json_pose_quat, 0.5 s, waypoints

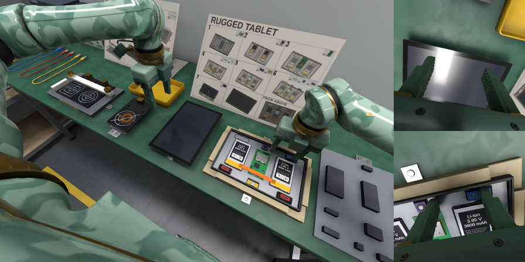R 518 -80 832, 0 -1 -100, 0 -100 1, 58. L 454 322 933, 0 0 -100, 100 1 0, 66. Base. Camera 175 38 1263, 53 29 -80, 49 -87 0
{"right": {"position": [0.518, -0.080, 0.832], "rotation": [0.004, 1.000, -0.001, 0.000], "gripper": 0.058}, "left": {"position": [0.454, 0.322, 0.933], "rotation": [0.001, 0.704, 0.710, -0.002], "gripper": 0.066}, "base": [0.000, 0.000, 0.000]}

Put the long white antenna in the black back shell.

{"right": {"position": [0.497, -0.123, 0.862], "rotation": [0.000, 1.000, -0.001, 0.001]}, "left": {"position": [0.455, 0.320, 0.934], "rotation": [0.000, 0.704, 0.710, -0.001]}, "base": [0.000, 0.000, -0.001]}
